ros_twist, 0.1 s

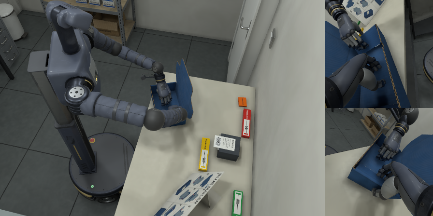R 508 -95 51, 1 1 -100, -5 100 1, 41, tips 15 19 124, 21 73 125, 4 76 125, -13 73 122, -28 75 109. L 469 70 18, 0 -1 -100, -22 97 -1, 36, tips 15 -21 124, 21 -74 126, 4 -72 125, -13 -72 121, -28 -74 109. Base. Camera 304 -999 1437, 9 58 -81, 99 -14 1

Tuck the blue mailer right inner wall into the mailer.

right_twist: {linear: {x: 0.000, y: -0.019, z: -0.032}, angular: {x: -0.03, y: 0.02, z: 0.00}}
right_gripper: {position: 0.025}
right_thumb: {thumb_x: 0.000, thumb_y: 0.024, thumb_z: -0.006}
right_index: {index_x: 0.000, index_y: -0.011, index_z: -0.006}
right_middle: {middle_x: 0.000, middle_y: 0.000, middle_z: 0.000}
right_ring: {ring_x: 0.000, ring_y: -0.009, ring_z: 0.000}
right_little: {little_x: 0.000, little_y: -0.019, little_z: 0.000}
left_twist: {linear: {x: 0.000, y: 0.000, z: 0.000}, angular: {x: 0.00, y: 0.00, z: 0.00}}
left_gripper: {position: 0.049}
left_thumb: {thumb_x: 0.000, thumb_y: 0.000, thumb_z: 0.000}
left_index: {index_x: 0.000, index_y: 0.000, index_z: 0.000}
left_middle: {middle_x: 0.000, middle_y: 0.000, middle_z: 0.000}
left_ring: {ring_x: 0.000, ring_y: 0.000, ring_z: 0.000}
left_little: {little_x: 0.000, little_y: 0.000, little_z: 0.000}
cmd_vel: {linear: {x: 0.000, y: 0.000}, angular: {z: 0.00}}
